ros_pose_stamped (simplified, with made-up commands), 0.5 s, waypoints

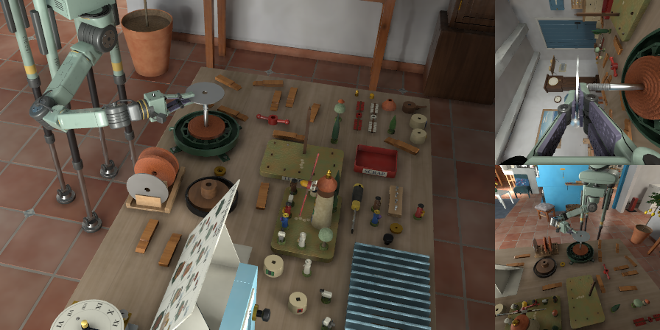R 744 -6 201, 34 94 0, 0 0 -100, 3. Base. Camera 1916 -996 1251, -50 55 -66, 73 69 2
pose: {position: {x: 0.7439, y: -0.0055, z: 0.2013}, orientation: {x: -0.696, y: 0.121, z: -0.120, w: 0.698}}
gripper: {position: 0.0028}
base: {forward: 0.0000, left: 0.0000, turn_left: 0.000}

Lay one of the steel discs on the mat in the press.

pose: {position: {x: 0.7440, y: -0.0039, z: 0.1443}, orientation: {x: -0.703, y: 0.123, z: -0.118, w: 0.691}}
gripper: {position: 0.0000}
